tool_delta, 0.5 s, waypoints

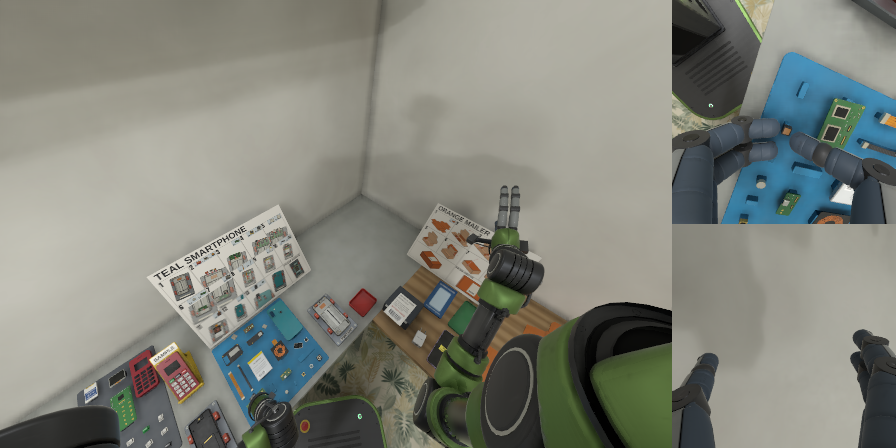R 470 432 457, 34 -20 92, -34 -94 -8, 126, tips 0 -75 146, 12 74 147, -12 74 147. L -215 942 54, -9 99 5, -87 -10 48, 9, tips 0 14 130, 12 -12 131, -12 -12 131. Base. Camera 1707, 0 73 68, 100 0 0

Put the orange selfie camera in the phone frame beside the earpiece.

R500500500t500500500i500500500m500500500 L500500500500500500491t500493499i500507499m500505500 B500500500
